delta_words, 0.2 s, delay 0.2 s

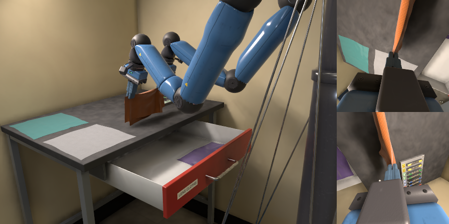R -47 274 1305, -26 94 21, -74 -33 59, 2. L -165 274 1157, -27 94 21, 74 34 -58, 2. Base. Camera 1210, -1 29 96, 100 3 0

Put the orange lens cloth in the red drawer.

R right 45 up 1 near 12 tipaway 1 tipleft 2 close 2 L right 44 up 1 near 12 tipaway 1 tipleft 1 open 1
